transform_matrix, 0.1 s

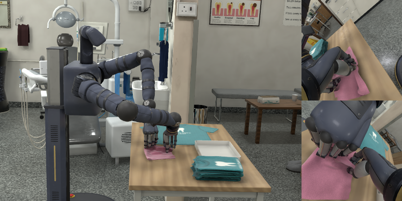R 500 -155 17, 0 0 -100, -9 100 0, 10, tips 15 33 124, 21 58 125, 4 59 125, -13 54 122, -28 56 109. L 393 -165 40, 0 0 -100, -9 100 0, 0, tips 16 -39 124, 22 -52 126, 3 -52 125, -12 -47 122, -28 -49 110. Base. Camera 378 -2135 705, 1 98 -21, 100 -1 3
right matrix: -0.996 -0.093 0.003 0.500 -0.093 0.996 0.001 -0.155 -0.003 0.000 -1.000 0.017; gripper: 0.010; thumb: 0.015 0.033 0.124; index: 0.021 0.058 0.125; middle: 0.004 0.059 0.125; ring: -0.013 0.054 0.122; little: -0.028 0.056 0.109
left matrix: -0.996 -0.089 -0.004 0.393 -0.089 0.996 0.004 -0.165 0.004 0.004 -1.000 0.040; gripper: 0.000; thumb: 0.016 -0.039 0.124; index: 0.022 -0.052 0.126; middle: 0.003 -0.052 0.125; ring: -0.012 -0.047 0.122; little: -0.028 -0.049 0.110
base: 0.000 0.000 0.000

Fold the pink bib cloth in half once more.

right matrix: -0.996 -0.093 0.003 0.501 -0.093 0.996 0.000 -0.156 -0.003 0.000 -1.000 0.020; gripper: 0.011; thumb: 0.016 0.033 0.124; middle: 0.004 0.058 0.125; ring: -0.013 0.053 0.122; little: -0.028 0.055 0.109
left matrix: -0.996 -0.089 -0.004 0.394 -0.089 0.996 0.004 -0.165 0.004 0.004 -1.000 0.040; thumb: 0.020 -0.074 0.105; index: 0.019 -0.030 0.116; middle: 0.005 -0.043 0.120
